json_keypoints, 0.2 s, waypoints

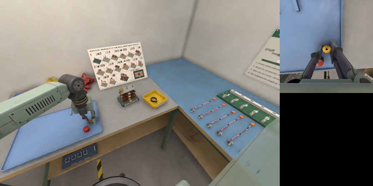R 667 13 824, 0 0 -100, -20 -98 0, 22. Base. Camera 228 -44 1318, 65 -39 -65, -52 -86 0
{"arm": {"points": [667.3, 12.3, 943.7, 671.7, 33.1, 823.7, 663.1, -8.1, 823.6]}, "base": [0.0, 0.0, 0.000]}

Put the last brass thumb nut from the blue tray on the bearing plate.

{"arm": {"points": [667.5, 11.7, 954.7, 670.6, 26.2, 834.7, 664.6, -2.5, 834.6]}, "base": [-0.1, 0.0, 0.000]}
